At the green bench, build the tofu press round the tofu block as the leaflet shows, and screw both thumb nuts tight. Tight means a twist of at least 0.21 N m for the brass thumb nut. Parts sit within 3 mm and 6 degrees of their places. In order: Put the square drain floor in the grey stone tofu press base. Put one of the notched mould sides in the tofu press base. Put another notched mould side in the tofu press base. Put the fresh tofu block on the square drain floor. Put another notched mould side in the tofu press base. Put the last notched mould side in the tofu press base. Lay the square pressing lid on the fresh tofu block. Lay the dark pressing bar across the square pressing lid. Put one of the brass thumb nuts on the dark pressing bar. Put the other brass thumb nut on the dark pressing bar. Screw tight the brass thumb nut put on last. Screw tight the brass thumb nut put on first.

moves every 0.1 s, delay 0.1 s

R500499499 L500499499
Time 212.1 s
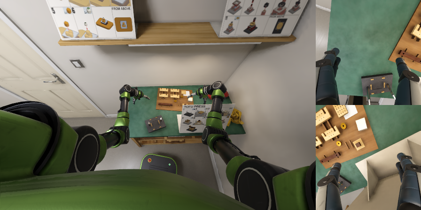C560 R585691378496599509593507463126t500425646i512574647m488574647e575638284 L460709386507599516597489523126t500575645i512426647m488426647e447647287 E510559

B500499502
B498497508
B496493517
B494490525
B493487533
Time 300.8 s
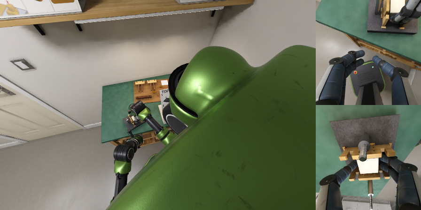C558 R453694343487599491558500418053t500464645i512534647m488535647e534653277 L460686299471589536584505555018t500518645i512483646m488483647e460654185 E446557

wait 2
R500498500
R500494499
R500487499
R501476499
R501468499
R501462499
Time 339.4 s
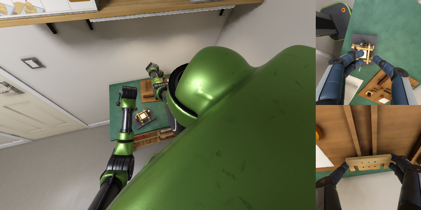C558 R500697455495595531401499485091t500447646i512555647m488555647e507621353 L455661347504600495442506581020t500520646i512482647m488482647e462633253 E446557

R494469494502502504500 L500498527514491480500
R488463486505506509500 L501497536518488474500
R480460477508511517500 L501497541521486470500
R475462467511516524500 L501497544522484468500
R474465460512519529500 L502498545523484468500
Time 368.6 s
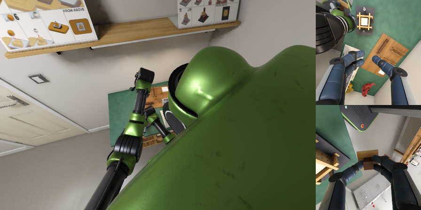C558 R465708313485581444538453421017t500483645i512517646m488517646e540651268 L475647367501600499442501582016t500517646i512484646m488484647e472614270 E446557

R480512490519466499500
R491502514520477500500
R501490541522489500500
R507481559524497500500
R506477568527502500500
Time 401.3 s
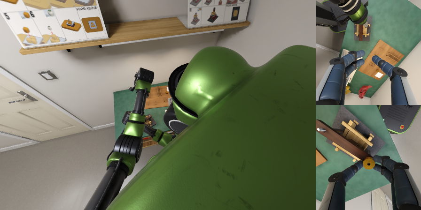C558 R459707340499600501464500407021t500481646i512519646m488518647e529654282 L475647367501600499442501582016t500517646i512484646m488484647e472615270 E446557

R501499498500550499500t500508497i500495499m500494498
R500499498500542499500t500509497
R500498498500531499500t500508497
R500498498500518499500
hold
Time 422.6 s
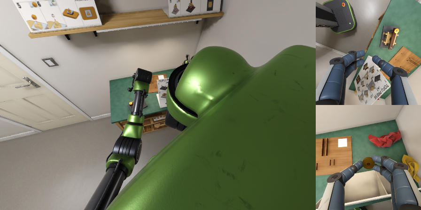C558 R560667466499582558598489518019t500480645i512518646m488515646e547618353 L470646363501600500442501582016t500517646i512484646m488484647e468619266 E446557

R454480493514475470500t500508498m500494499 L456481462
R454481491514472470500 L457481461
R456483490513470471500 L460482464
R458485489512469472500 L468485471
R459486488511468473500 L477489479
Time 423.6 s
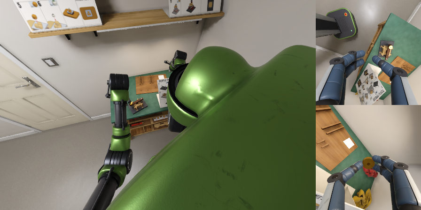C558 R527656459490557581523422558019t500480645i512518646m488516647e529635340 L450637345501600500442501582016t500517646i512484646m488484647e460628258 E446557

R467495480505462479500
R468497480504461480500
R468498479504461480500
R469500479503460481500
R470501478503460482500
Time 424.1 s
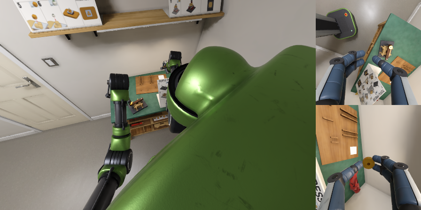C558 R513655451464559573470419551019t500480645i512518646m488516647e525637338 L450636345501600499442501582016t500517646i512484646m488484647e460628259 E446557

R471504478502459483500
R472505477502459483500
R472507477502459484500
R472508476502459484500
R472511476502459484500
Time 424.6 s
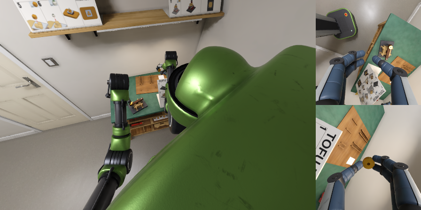C558 R501657443444568548431430519019t500480645i512518646m488516647e522637337 L450636345501600499442501582016t500517646i512484646m488484647e460628259 E446557

R472512476502458485500
R472515476502458485500
R472516476503458486500
R473518476504458486500
R473520476504458486500
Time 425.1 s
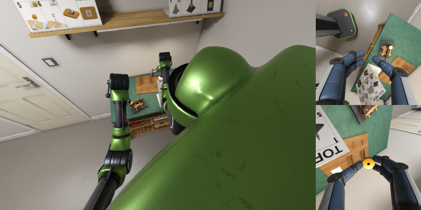C558 R490663433441579517421446472019t500480645i512518646m488516647e518638336 L450636345501600499442501582016t500517646i512484646m488484647e460628259 E446557

R473522476505458486500
R472524475505458486500
R472526475506459486500
R471527476507459486500
R471530476508459487500
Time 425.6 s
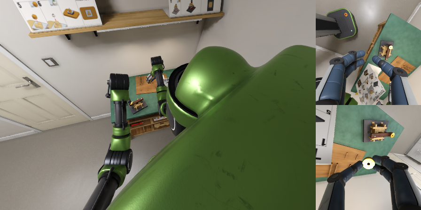C558 R479673423455589491442464427019t500480645i512518646m488516647e512640332 L450636345501600499442501582016t500517646i512484646m488484647e460628259 E446557

R471532476509459487500
R471534476511459487500
R471536476512460487500
R470537476514460487500
R471539476515461487500
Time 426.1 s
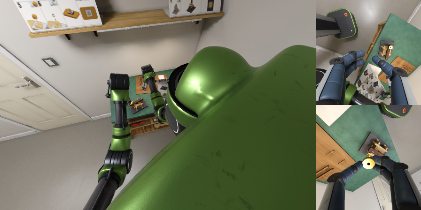C558 R469686415478596485481480404019t500480645i512518646m488516647e509643326 L450636345501600499442501582016t500517646i512484646m488484647e460628259 E446557

R473540478515464488500
R477540481514469490500
R483534486510478494500
R490526490506486497500
R495515495
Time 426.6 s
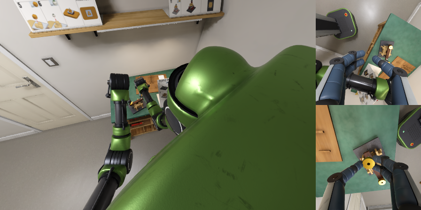C558 R459703407498600498529499404019t500480645i512518646m488516647e507647315 L450636345501600499442501582016t500517646i512484646m488484647e461628259 E446557

hold
R500502498501499500500
R500499498
hold
hold
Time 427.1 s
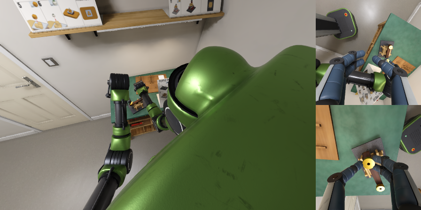C558 R458706406499600500533500405019t500480645i512518646m488516647e507648314 L450636345501600499442501582016t500517646i512484646m488484647e460628259 E446557

Ri500494498m500493497
R501499499
R501501500
R501503502
R500504502
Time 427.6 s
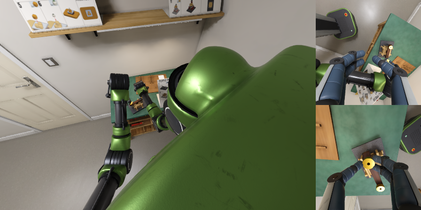C558 R458707407499600500533500405019t500480645i512518646m488515646e507647314 L450636345501600499442501582016t500517646i512484646m488484647e460628259 E446557

R500505501
R500506499
R500506499
R501506498
R500499499
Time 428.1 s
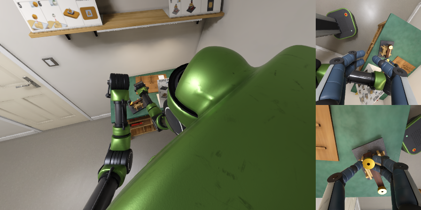C558 R458709407499600500533501405019t500480645i512518646m488515646e507647315 L450636346501600500442501582016t500517646i512484646m488484647e460628259 E446557

R500498498
hold
hold
hold
hold
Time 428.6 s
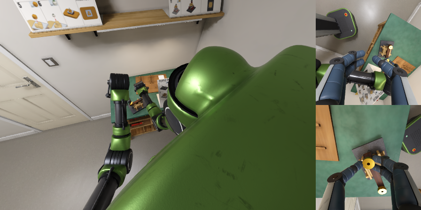C558 R458708407499600500533500405019t500480645i512518646m488515646e507647315 L450636345501600499442501582016t500517646i512484646m488484647e460628259 E446557

hold
R501497498
R501495499
R501494499
hold
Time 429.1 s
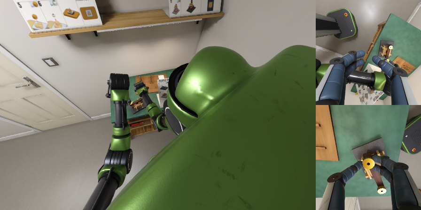C558 R458708407499600500533500405019t500480645i512518646m488515646e507647315 L450636345501600499442501582016t500517646i512484646m488484647e460628259 E446557

Rt500505498i500496499m500496499
R500498498500500499500
hold
hold
hold
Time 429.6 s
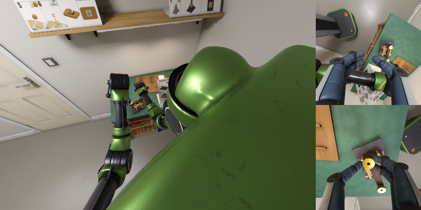C558 R458707407500600500533500405020t500480645i512518646m488516646e507647315 L450636345501600499442501582016t500517646i512484646m488484647e460628259 E446557

R500499499
R500501499500500501500
R500503499
R500505499
R500506498
R500506498
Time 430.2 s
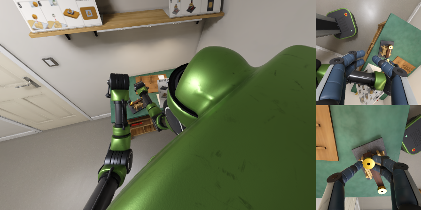C558 R458709407499600500533500405020t500480645i512518646m488516646e507647315 L450636345501600499442501582016t500517646i512484646m488484647e460628259 E446557

R500499499t500506498
R500498498t500507498i500495498m500495498
hold
hold
hold
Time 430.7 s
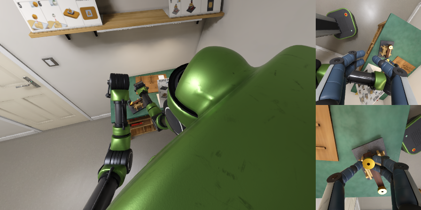C558 R458709407499600500533500405020t500480645i512518646m488515646e507647315 L450637345501600499442501582016t500517646i512484646m488484647e460628259 E446557

hold
hold
R501496498
R501494499
hold
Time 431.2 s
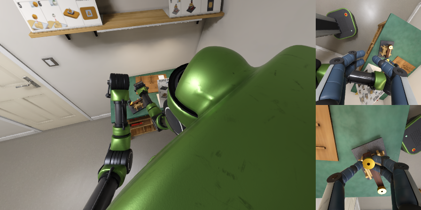C558 R458708407499600500533500405020t500480645i512518646m488515646e507647315 L450636345501600499442501582016t500517646i512484646m488484647e460628259 E446557

R500496499
hold
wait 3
R501500498
R501502498
R501504498
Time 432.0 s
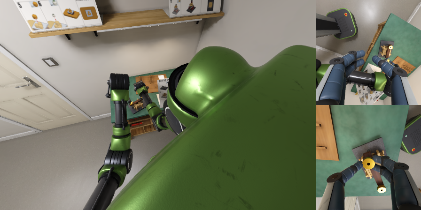C558 R458707407499600500533500405020t500480645i512518646m488515646e507647315 L450636345501600499442501582016t500517646i512484646m488484647e460628259 E446557

R501505499
R500506499
R500505499
R500499499t500508498i500494498m500494498
R500498498i500494499
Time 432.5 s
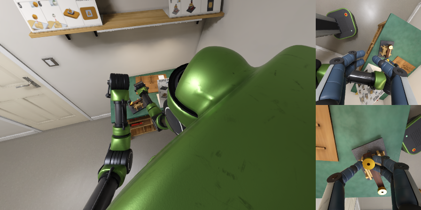C558 R458709408499600500533500405019t500480645i512518646m488515646e507647316 L450636346501600500442501582016t500517646i512484646m488484647e460628259 E446557

hold
hold
hold
hold
R501498498
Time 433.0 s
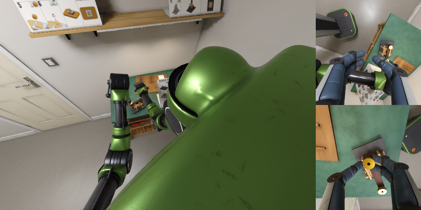C558 R458709407499600500533500405019t500480645i512518646m488515646e507647315 L450636345501600499442501582016t500517646i512484646m488484647e460628259 E446557

R500498498501501499500i500493498
R499498498503501495500t500508497i500492497
R498497497505500491500m500493498
R498497497505500492500
hold
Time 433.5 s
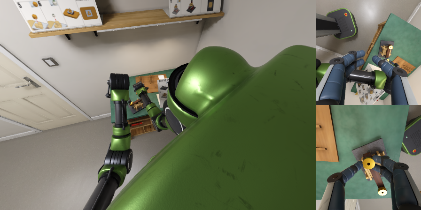C558 R458708407505600503532501405019t500480645i512518646m488516646e506647314 L450636345501600499442501582016t500517646i512484646m488484647e460628259 E446557

R500498498502500498500
hold
hold
R500499498t500510497
Ri500492497m500492497
Ri500491497
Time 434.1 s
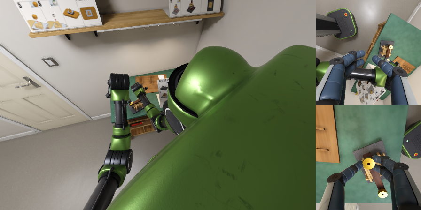C558 R458708407508600505532503405019t500481645i512518646m488515646e506647314 L450636345501600499442501582016t500517646i512484646m488484647e460628259 E446557

hold
Rt500511497
R500500499i500490497m500491497
Rt500511496
R500501499
R500502499
R500504498
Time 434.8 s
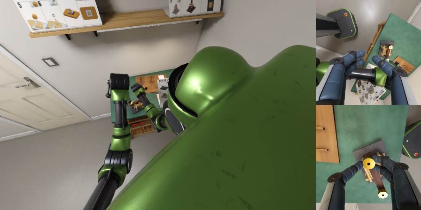C558 R458709407508600505532503405019t500481645i512518646m488515646e506647314 L450636345501600499442501582016t500517646i512484646m488484647e460628259 E446557

R500505498i500489496
R500504499
hold
R501500499
hold
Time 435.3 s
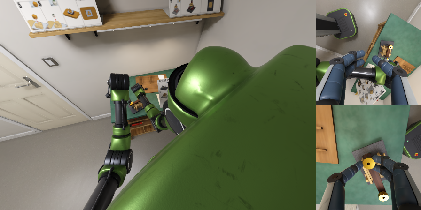C558 R458711407508600505532503405019t500481645i512518646m488515646e505647314 L450636345501600499442501582016t500517646i512484646m488484647e460628259 E446557

hold
Rt500507498i500493498m500494498
Rt500501500i500499500m500499500
Rt500499500i500501500m500501500
Rt500498500i500503500m500503500
Rt500497500i500504500m500504500
Rt500494500i500506500m500509500
Rt500493500i500506500m500509500
Rt500496500
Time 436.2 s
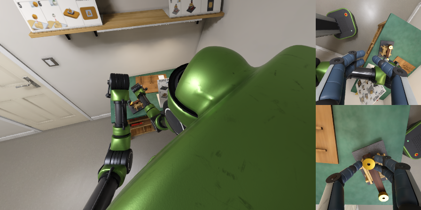C558 R458711407508600505532503405030t500475645i512523647m488522646e506647314 L450636345501600499442501582016t500517646i512484646m488484647e460628259 E446557

Rt500498500
hold
R500499499498500501500
R501499500492500504500
R501498501488500506500
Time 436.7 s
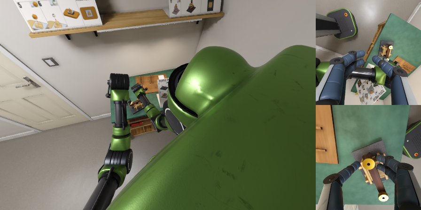C558 R458711407507600503532501405038t500472645i512527647m488527646e505647315 L450636345501600499442501582016t500517646i512484646m488484647e460628259 E446557

R502498501490500505500
hold
hold
hold
hold
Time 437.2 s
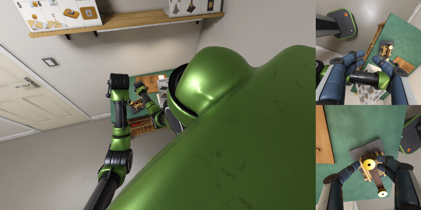C558 R458711407502600494532493406038t500472645i512527647m488527646e505645318 L450636345501600499442501582016t500517646i512484646m488484647e460628259 E446557

hold
R500498499t500502500i500498500m500498500
Rt500510500i500495500m500490500
R499498499m500490500
R499498499500501500500t500504500i500495500m500495500
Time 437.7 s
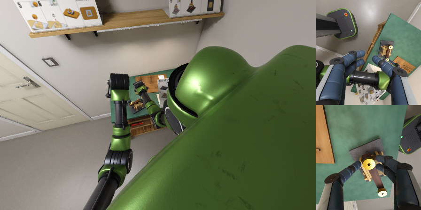C558 R458710407502600494532493406026t500479645i512523646m488521647e505645318 L450636345501600499442501582016t500517646i512484646m488484647e460628259 E446557

R500498499500507500500i500495500m500496500
R501499499500515500500i500495500
R501499498500526500500t500505499i500498499m500497499
R501499499500535500500t500513496i500493497m500491497
R501499499500543500500t500520492i500488495m500486494
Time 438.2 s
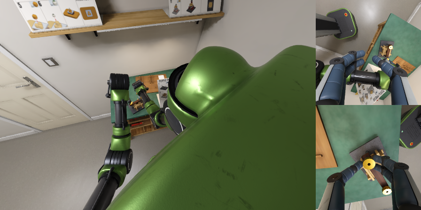C558 R458710407501600493510493401020t500481645i512518646m488518646e504645319 L450636345501600499442501582016t500517646i512484646m488484647e460628259 E446557

R501499498500548499500
R501498498500552499500t500517493m500487495
R501498497501554499500t500515494m500488496
R501498497501555499500
R501498497501556499500i500490497
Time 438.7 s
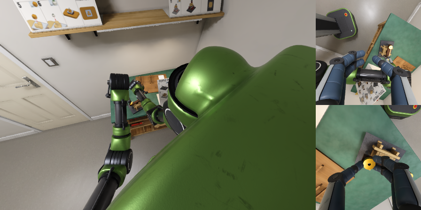C558 R458711407496600494443493418018t500482644i512518645m488517646e498641324 L450636345501600499442501582016t500517646i512484646m488484647e460628259 E446557

R501498497500556499500
R500498497500557499500
R500498497499557500500
R500498497499557500500
R500498497499556500500m500489496
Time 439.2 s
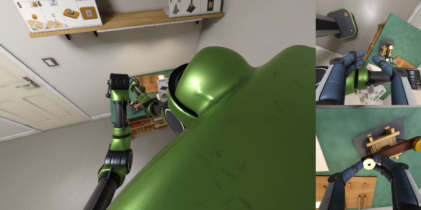C558 R458711407493600499402493482018t500482644i512518646m488517646e491633334 L450636345501600499442501582016t500517646i512484646m488484647e460628259 E446557

R499498496499556500500t500514495
R499498496500556500500
R499497496499557500500i500491497
R499497497499557500500
R498497497499557500500
